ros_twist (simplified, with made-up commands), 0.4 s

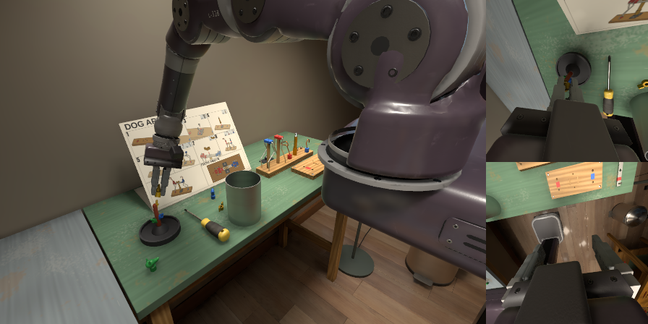R 331 -323 350, 0 0 -100, 0 -100 0, 94. L 571 253 120, 0 34 -94, -35 -88 -32, 13. Base. Camera -14 450 466, 68 -59 -43, -67 -74 -4

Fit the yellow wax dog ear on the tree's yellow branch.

right_twist: {linear: {x: 0.000, y: 0.000, z: 0.000}, angular: {x: 0.00, y: 0.00, z: 0.00}}
right_gripper: {position: 0.094}
left_twist: {linear: {x: 0.002, y: 0.009, z: -0.019}, angular: {x: 0.00, y: 0.03, z: 0.00}}
left_gripper: {position: 0.000}
cmd_vel: {linear: {x: 0.000, y: 0.000}, angular: {z: 0.000}}
